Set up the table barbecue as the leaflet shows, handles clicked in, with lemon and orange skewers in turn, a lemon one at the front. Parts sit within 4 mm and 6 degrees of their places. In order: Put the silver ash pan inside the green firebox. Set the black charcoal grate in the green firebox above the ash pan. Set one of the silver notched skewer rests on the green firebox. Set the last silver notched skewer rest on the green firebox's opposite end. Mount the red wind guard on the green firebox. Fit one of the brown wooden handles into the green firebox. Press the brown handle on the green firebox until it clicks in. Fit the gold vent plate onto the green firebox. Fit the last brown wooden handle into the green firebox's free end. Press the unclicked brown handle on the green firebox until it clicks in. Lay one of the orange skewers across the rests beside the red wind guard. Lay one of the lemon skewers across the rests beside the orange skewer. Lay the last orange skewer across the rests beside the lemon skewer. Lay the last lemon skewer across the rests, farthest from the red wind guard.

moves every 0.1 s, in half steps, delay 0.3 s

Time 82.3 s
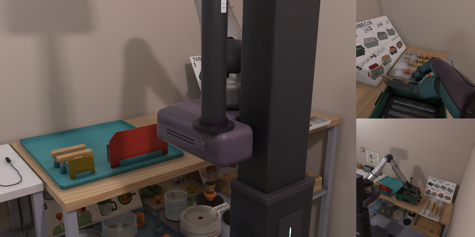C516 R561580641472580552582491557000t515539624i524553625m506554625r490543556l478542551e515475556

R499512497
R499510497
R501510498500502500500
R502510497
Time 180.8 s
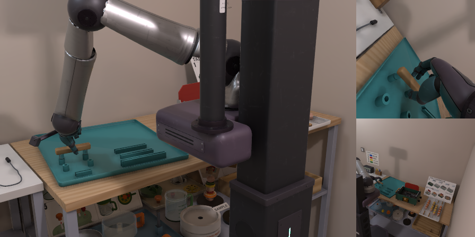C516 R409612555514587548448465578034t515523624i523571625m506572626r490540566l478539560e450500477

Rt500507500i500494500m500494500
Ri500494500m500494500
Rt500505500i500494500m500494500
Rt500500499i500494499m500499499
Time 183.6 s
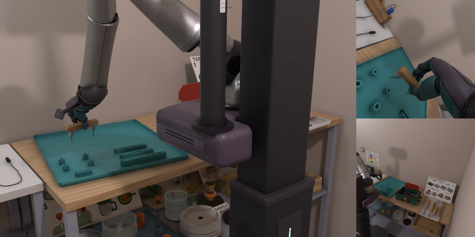C516 R420591556501587549426467559016t515531625i524562625m507562626r490543556l478542551e464476480

R559474515498452496500
R560472517498452496500
R561474518498452496500
R561472518499452497500
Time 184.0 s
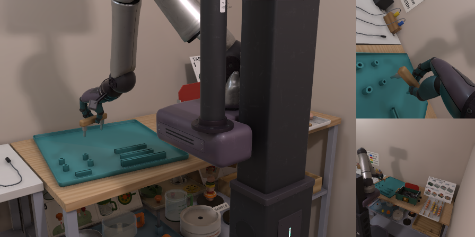C516 R430586558489588546412470537016t515531625i524562625m507562626r490543556l478542551e474466498

R563472519499452497500
R562472521499452497500
R564472522499452497500
R565472523500454496500
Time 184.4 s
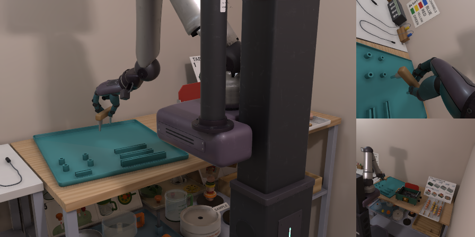C516 R439582561480589542405472514016t515531625i524562625m507562626r490543556l478542551e483461509

R566472526500454496500
R566474526500452496500
R568474527500452496500e519504530
R568474527502452497500
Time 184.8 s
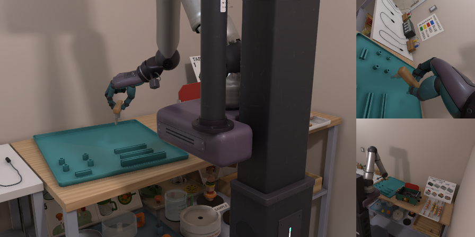C516 R449578564471589534404474486016t515531625i524562625m507562626r490543556l478542551e494457518

R567474529502452497500
R567474529502452497500
R567474529502454497500
R563474527502456497500
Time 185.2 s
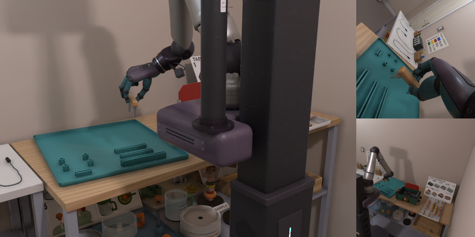C516 R460573568464590526412476460016t515531625i524562625m507562626r490543556l478542551e499457523

R552480522502464497500
R536486517502474497500
R522492511501486498500
hold
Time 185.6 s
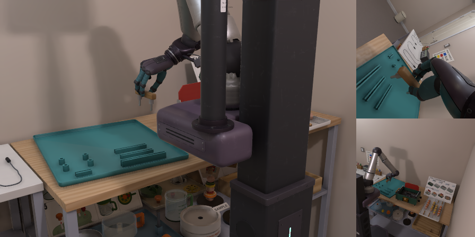C516 R471569572461590516425479437016t515531625i524562625m507562626r490543556l478542551e500459529

R504496500500498500500
hold
R501498498
hold
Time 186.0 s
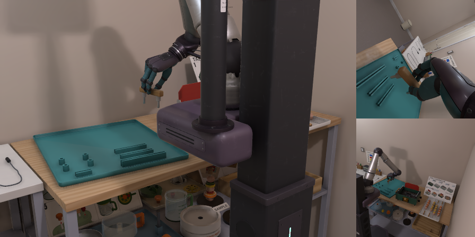C516 R475568573460591513431480431016t515531625i524562625m507562626r490543556l478542551e501460531

hold
hold
R500500500
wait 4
B500497500
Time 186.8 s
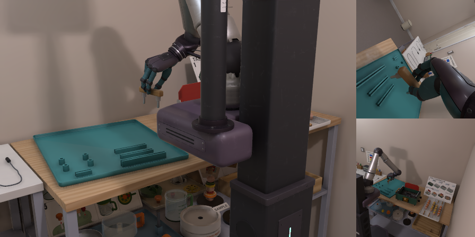C516 R475568573460591513431480430016t515531625i524562625m507562626r490543556l478542551e501460531

B499490500
B499481500
B499472500
B498464500
R503500499 B497456500
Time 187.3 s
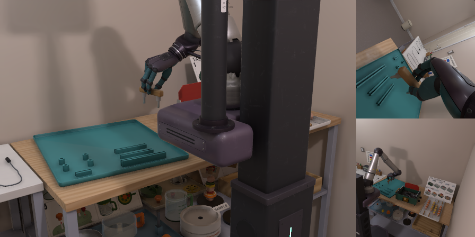C516 R475568574461591513431480430016t515531625i524562625m507562626r490543556l478542551e502460532

B497450500
B497444500
B497439500
R503498499 B497434499
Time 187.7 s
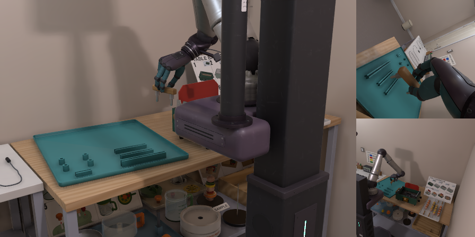C516 R488568582461591513431480430016t515531625i524562625m507562626r490543556l478542551e514460540

B496431499
B496429500
B496428500
B496428500
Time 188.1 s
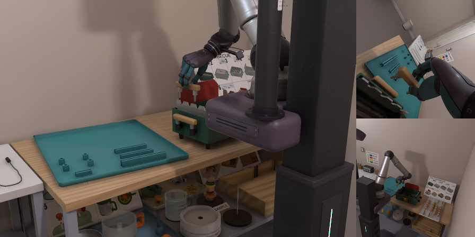C516 R509568596460591513431480430016t515531625i524562625m507562626r490543556l478542551e535460554

B496429500
B497431500
B497434500
B497439500
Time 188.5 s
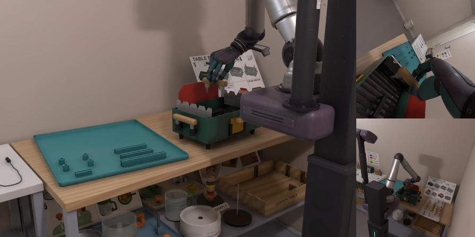C516 R535568612460591513431480431016t515531625i524562625m507562626r490543556l478542551e561460570

B496444500
B497450499
B497456499
B498464500
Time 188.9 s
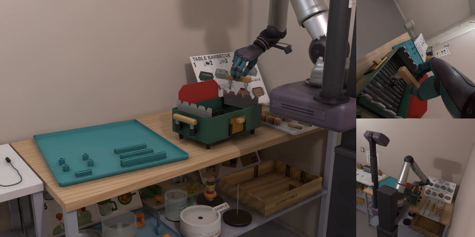C516 R559568628460591513431480431016t515531625i524562625m507562626r490543556l478542551e585460586

B499472500
B499481500
B499489500
hold
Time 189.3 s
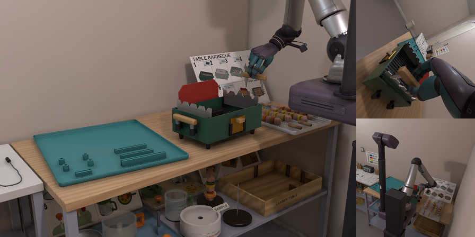C516 R576568638460591513431480431016t515531625i524562625m507562626r490543556l478542551e601460596

hold
hold
hold
hold
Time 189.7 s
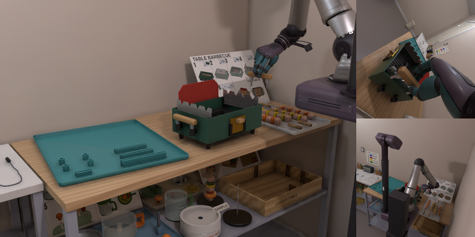C516 R580568641460591513431480431016t515531625i524562625m507562626r490543556l478542551e606460599

R498508503
R489522510
R476548521
R463568531
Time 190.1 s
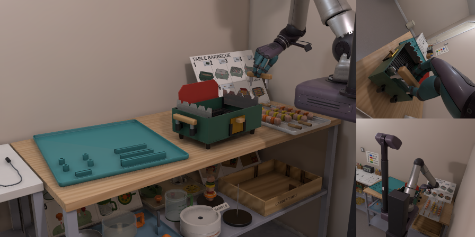C516 R580568640460591513431480431016t515531625i524562625m507562626r490543556l478542551e606460599

R456582534
R457584533
R470570519
R481550508
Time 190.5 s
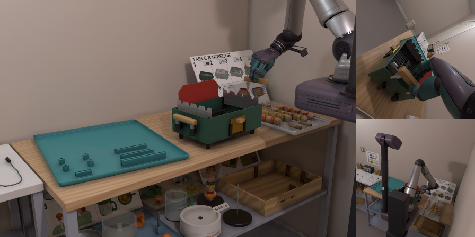C516 R576575644461591513431480431016t515531625i524562625m507562626r490543556l478542551e602465604

R494524499
hold
R501500498
hold
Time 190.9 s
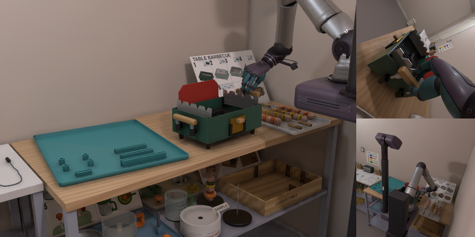C516 R570588648461591513431480431016t515531625i524562625m507562626r490543556l478542551e597475613

hold
R501500498
R501506498501498498500
R501510498503498499500
R501512498
R501512498503500499500
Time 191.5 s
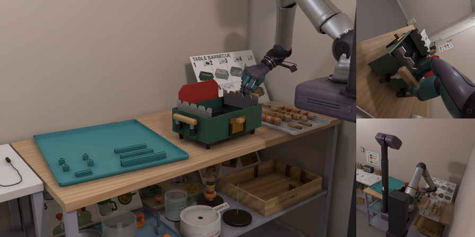C516 R569590648460591513431480431016t515531625i524562625m507562626r490543556l478542551e596476614

R501512498
R501512498
R503512499
hold
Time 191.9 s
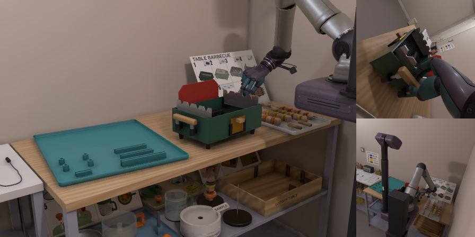C516 R569592648461591514431481430016t515531625i524562625m507562626r490543556l478542551e596477614

hold
hold
Rt501511497m499495498
Rt500505499i500498500m500498499
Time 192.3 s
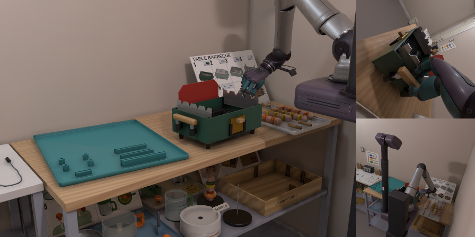C516 R569594648461591514431482430016t515531625i524562625m507562626r490543556l478542551e595478615

Rt500499500i500501500m500501500
Rt500498500i500503500m500503500
Rt500496500i500505500m500505500
Rt500495499i500507500m500506500r500499502l500499501
Ri500508501m500504500r500498506l501498505
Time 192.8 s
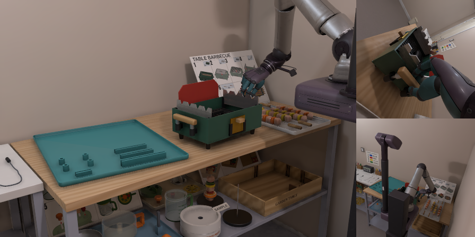C516 R569594648461591514431482430018t515529625i524562625m506563626r490543556l478542551e595478615

Rt500498500i501509501m500502500r500498504l500499504
Ri501509501r500497504l500499503
Rt500501500i501510501r500498504l500500502
Ri501511502
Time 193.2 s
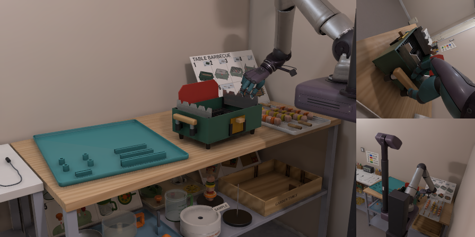C516 R569594648461591514431482430027t515524624i523565624m506568625r490542560l478540554e595478616

Ri501511502l501500502
Ri501512502r500500502
Rl500500502
Ri501512502r500501501
R498494496497500501500i502513502r500501501
